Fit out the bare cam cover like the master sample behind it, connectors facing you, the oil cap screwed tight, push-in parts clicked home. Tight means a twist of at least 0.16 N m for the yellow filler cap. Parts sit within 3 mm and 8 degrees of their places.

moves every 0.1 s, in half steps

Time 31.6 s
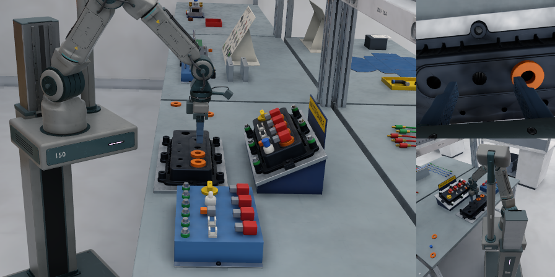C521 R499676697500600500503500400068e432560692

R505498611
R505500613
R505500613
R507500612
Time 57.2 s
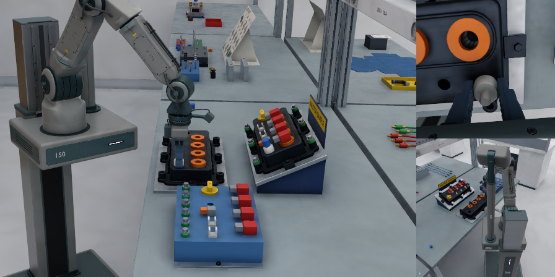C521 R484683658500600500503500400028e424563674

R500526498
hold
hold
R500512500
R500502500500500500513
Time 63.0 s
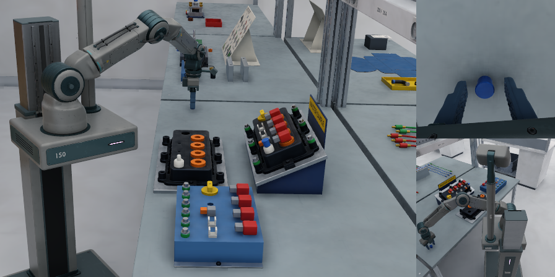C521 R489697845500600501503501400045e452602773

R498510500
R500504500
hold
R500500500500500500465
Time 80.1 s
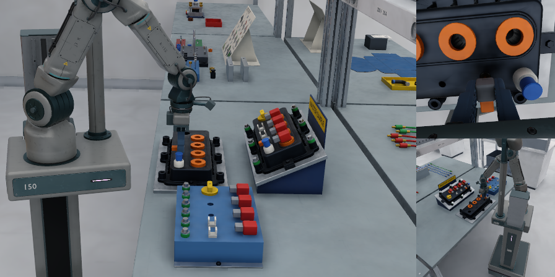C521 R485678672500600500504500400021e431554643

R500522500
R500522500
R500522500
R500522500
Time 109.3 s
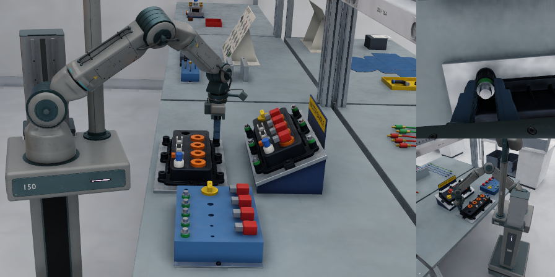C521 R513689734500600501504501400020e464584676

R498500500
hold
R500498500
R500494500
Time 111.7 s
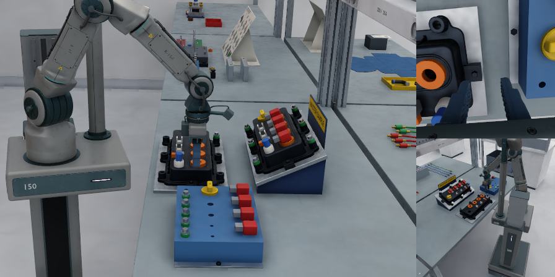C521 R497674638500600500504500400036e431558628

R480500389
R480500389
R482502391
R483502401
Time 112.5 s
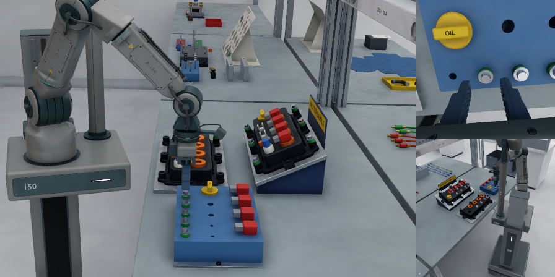C521 R491676606500600500504500400036e424561615

hold
hold
hold
R502518500
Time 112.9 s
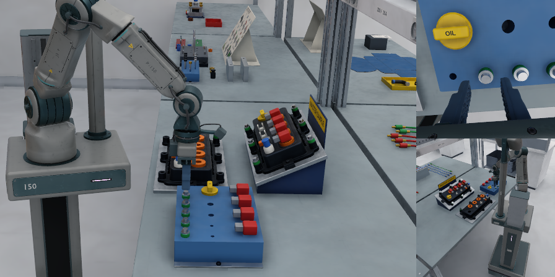C521 R491676606500600500504500400036e424561615

R502536500
R502544500
R500536500500502500500
R500522500
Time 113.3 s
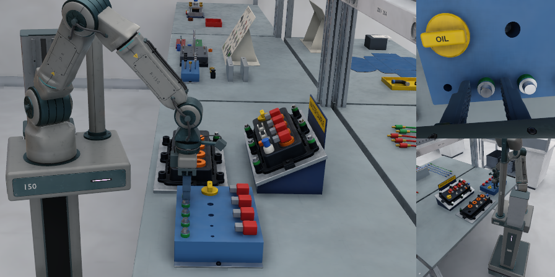C521 R492684607500600500503500400036e428564612

hold
hold
R498498500500500498473
hold
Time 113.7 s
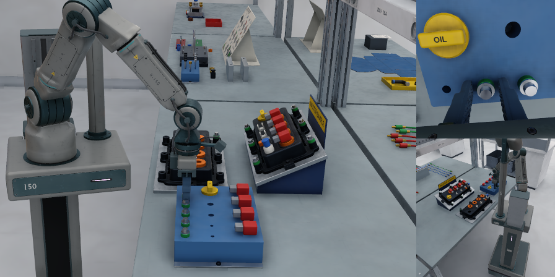C521 R492684606500600500503500400021e428564612

R500500500500500500500
hold
R500496500
R500482500
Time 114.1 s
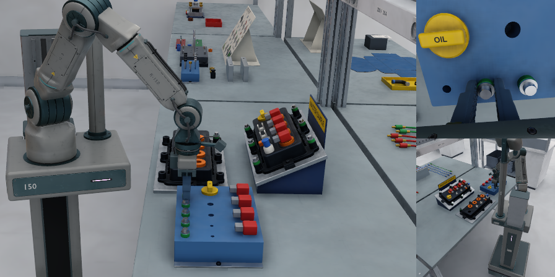C521 R492684606500600500503500400020e428564612

R500462504
R496438516
R494424534
R487436563
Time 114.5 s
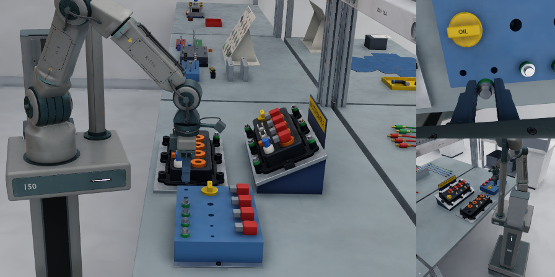C521 R491671611500600500503500400020e423559618

R484456589
R482478603
R482492607e489482543
R480500606
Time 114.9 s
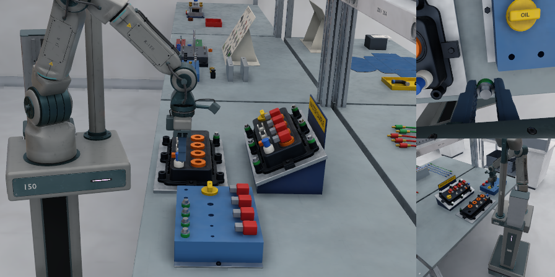C521 R487667633500600500503500400020e419552629

R480500606
R480500608
R482500609
R482500607
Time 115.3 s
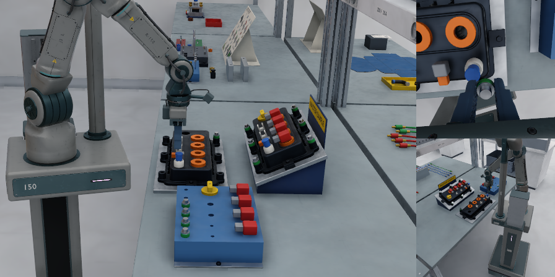C521 R483667656500600500503500400020e418550638

R480500606
R480500608
R482500609
R482498607
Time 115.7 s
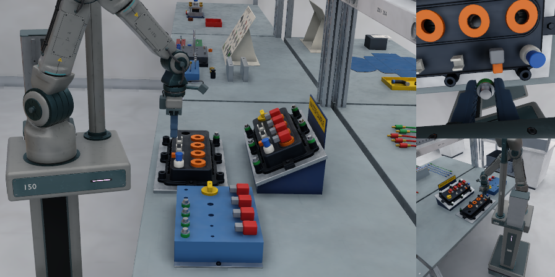C521 R478667679500600500503500400020e420549646

R482498607
R482500607
R482500609
R482500609
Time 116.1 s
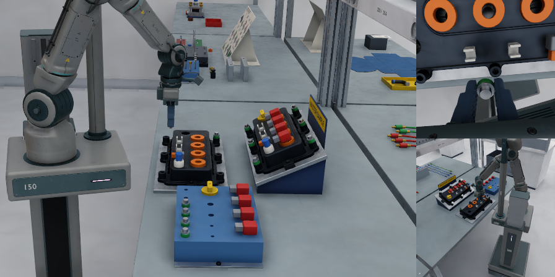C521 R474667702500600500503500400020e426551653

R480502606
R480510604
R482520603
R486536591
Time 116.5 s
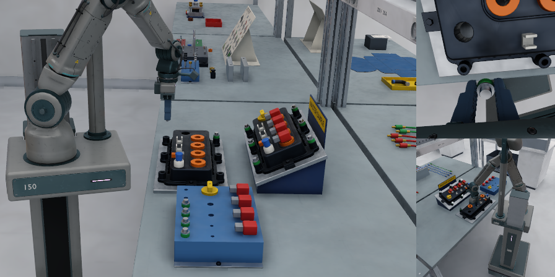C521 R470670725500600500503500400020e434555663

R488550571
R491548541
R496538518
R500520504
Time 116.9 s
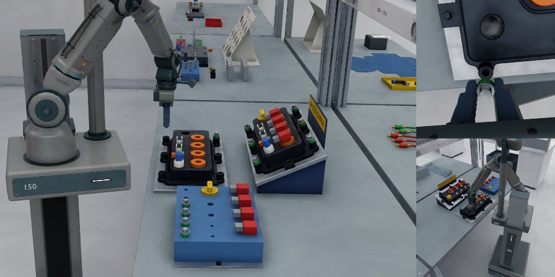C521 R469679733500600500503500400020e442561672

hold
hold
hold
R498514498
R496530498e517514508
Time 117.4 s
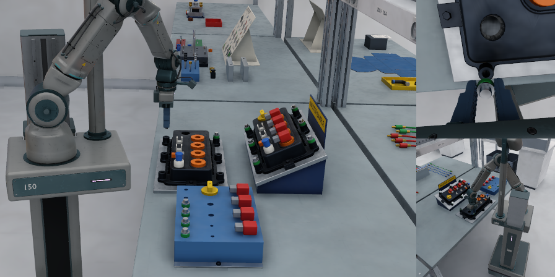C521 R469680732500600501503501400020e443562673

R498536500e521518510
R500534500500498498500e517516512
R500528500
R498524500
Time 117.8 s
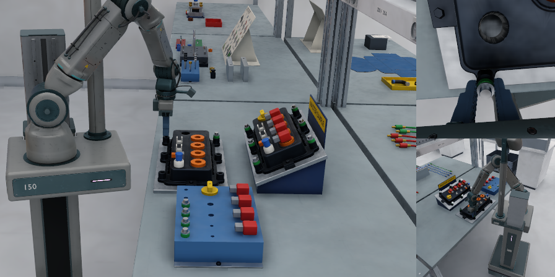C521 R469687732501600501504501400020e446565675

R498524498
R498522498
R498522498
R498522498498500502500
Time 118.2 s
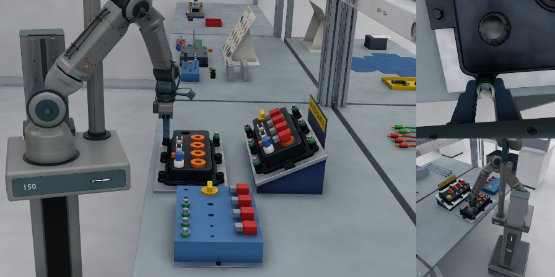C521 R469689733501600501504501400020e447566676

hold
hold
R498510498
R498502498500500502513
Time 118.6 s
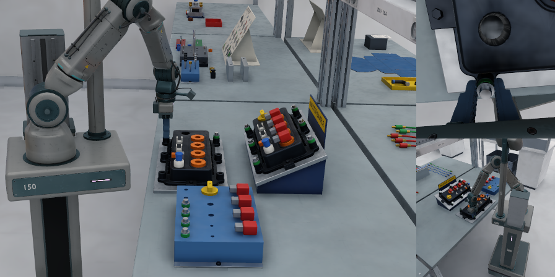C521 R469689732501600500504500400020e447566676

R498500498
hold
hold
hold
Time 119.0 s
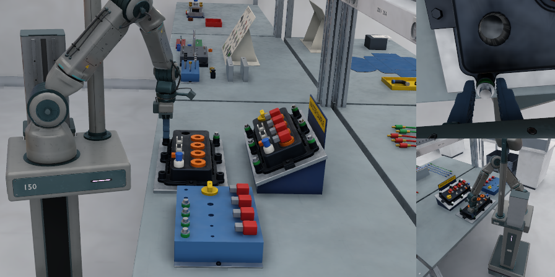C521 R469689732501600500504500400033e447566676

R498498500
R500496500
R500482500
R500462498500500500503
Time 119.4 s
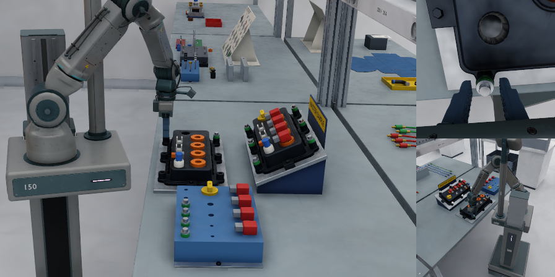C521 R469686732500600500504500400036e446565675

R501436490
R503422476
R508428447
R513448421
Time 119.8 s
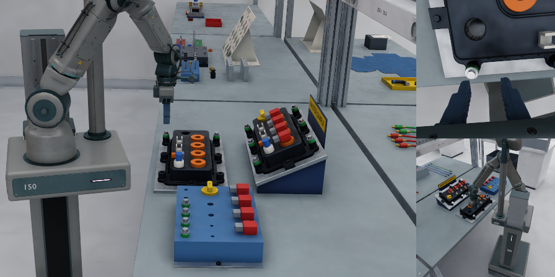C521 R470672724501600500504500400036e438558667

R515472403
R516490395
R518500393
R518500393
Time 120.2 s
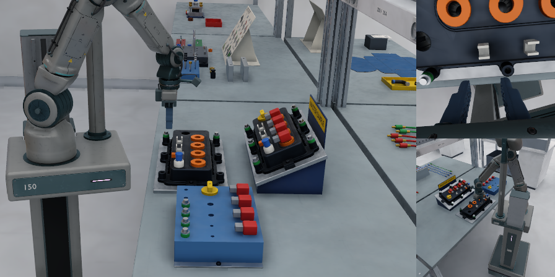C521 R474670702500600500504500400036e429552656

R516500393
R516500393e477492457
R518500393
R518502393
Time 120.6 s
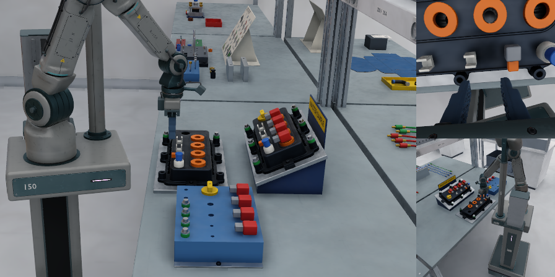C521 R478670679500600500504500400036e423550647

R516502393
R516500393
R518500393500502500500
R518500393
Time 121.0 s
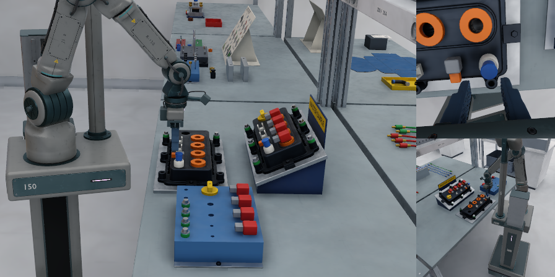C521 R482670657500600501503501400036e420550639

R518500393
R516500393
R518500395
R518500393
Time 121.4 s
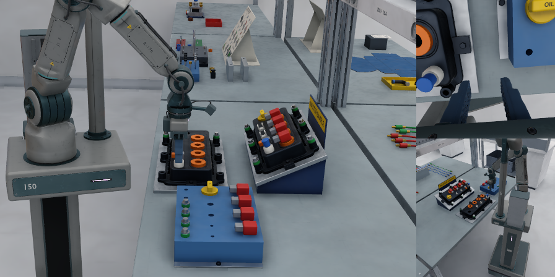C521 R485670634500600501503501400036e419552630

R518502393
R518502393
R518502393e502526444
R516506395
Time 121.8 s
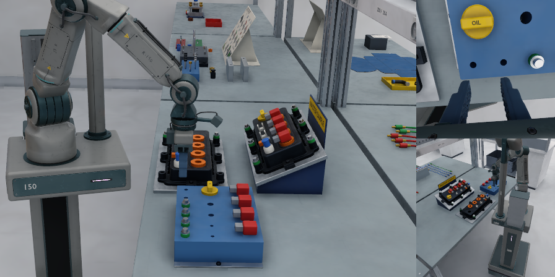C521 R489670611500600500503500400036e420557619

R516512399
R516518411
R511522441
R504524468
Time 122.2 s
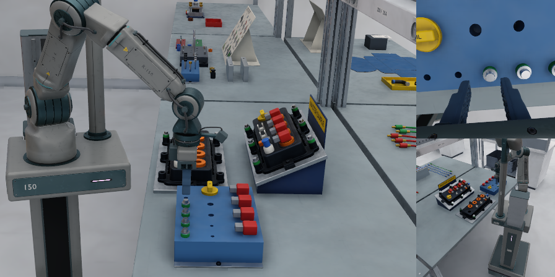C521 R492674595500600500503500400036e422563609

R501514490
hold
hold
R500500500
R500504498
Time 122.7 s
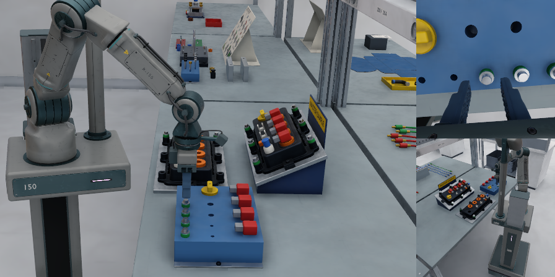C521 R492676594500600500503500400036e423564608

R500518498
R498534498
R498542500
R498538502
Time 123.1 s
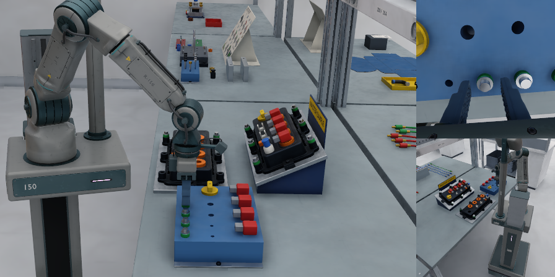C521 R492682594500600500503500400036e425567606

R500520500
R500506500
hold
R500500500500500500473
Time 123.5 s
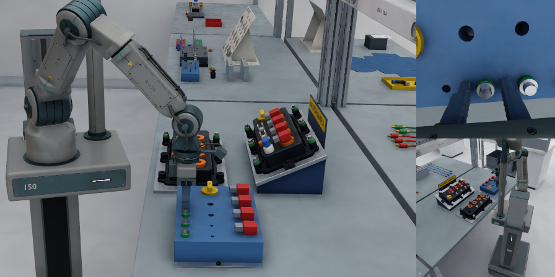C521 R492684594500600500503500400036e426568605

hold
hold
hold
R498496500
R498484500
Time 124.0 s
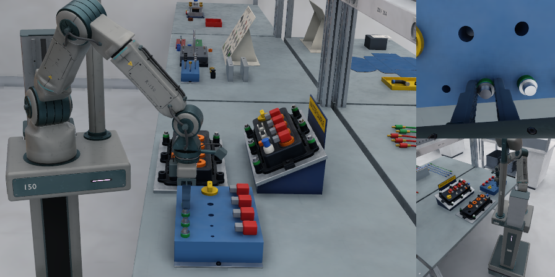C521 R492684594500600500503500400020e426568605

R500466504
R504452519
R508446539
R514458568
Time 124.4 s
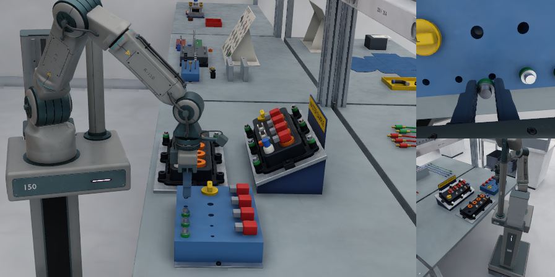C521 R493675598501600500503500400020e423563610

R520472589
R523488599
R522496603
R520500603
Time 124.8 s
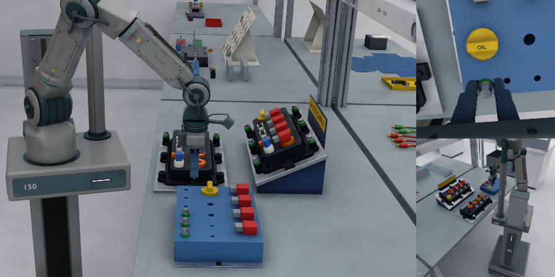C521 R497672618500600500503500400020e427560619

R520500603
R522500603
R522500603e531504530
R522500603
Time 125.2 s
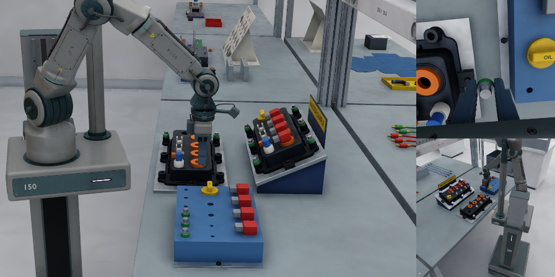C521 R502672640500600500503500400020e433560627

R523500601
R522500603
R522500603
R522498603
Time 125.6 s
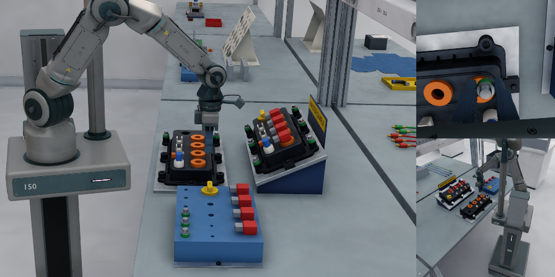C521 R507672662500600500503500400020e440561635

R520500603
R522504603500498500500
R521508599
R520518593
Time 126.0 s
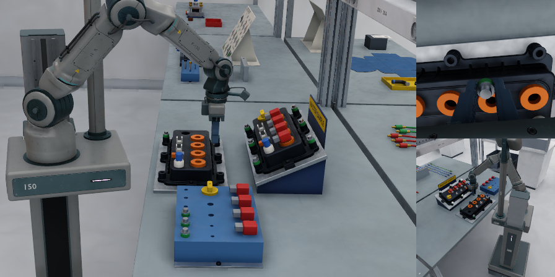C521 R511673684500600500504500400020e449565645

R517526580
R512530554
R505526525
R501516506
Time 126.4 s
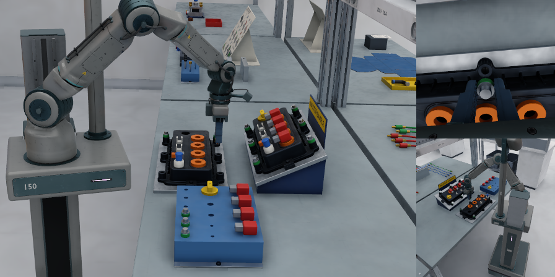C521 R514678696500600500504500400020e455571652

hold
hold
hold
R500514500
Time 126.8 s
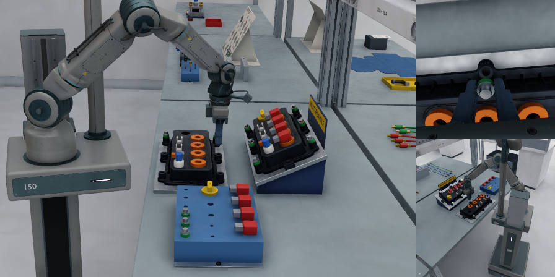C521 R514679696500600500504500400020e456571652

R502530500500502500500
R500538500
R500534500
R498528498
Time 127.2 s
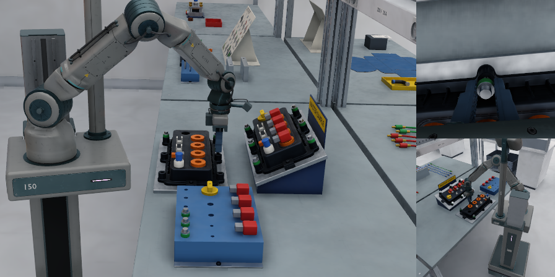C521 R514687696500600500503500400020e459574653

R500526498
R498526500
R500522500e512514497
R498524500e510514497
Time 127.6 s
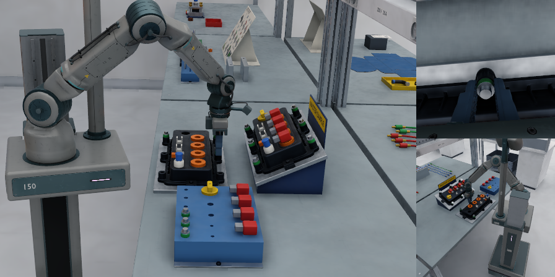C521 R514689696501600500503500400020e460576653

Re508512499
hold
hold
R498512500
R498502500500500502513
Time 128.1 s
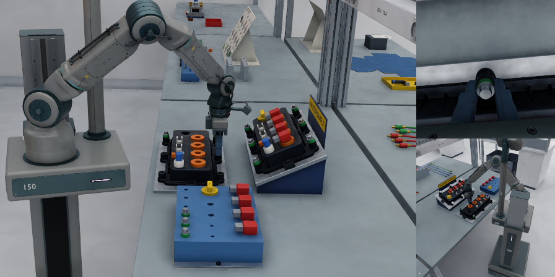C521 R514689696501600500503500400020e460576652

R498498500
hold
R500496500
R500496500
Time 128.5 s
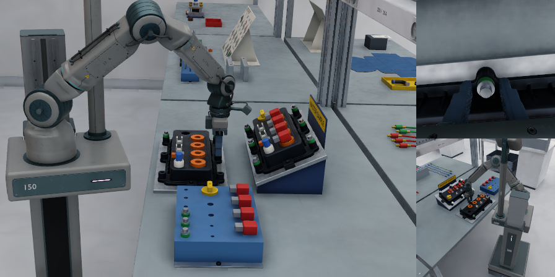C521 R514689696500600500503500400033e460576652

R500480500
R498462496500500500503
R496448481
R493444459
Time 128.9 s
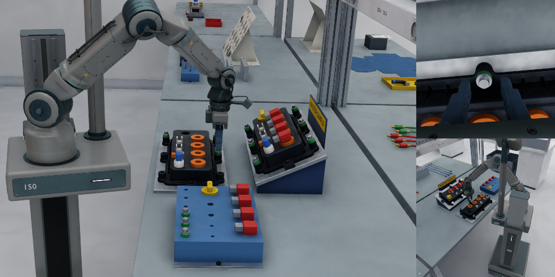C521 R514682695500600500503500400036e457572651

R486456428
R479474401
R478488389
R478496389
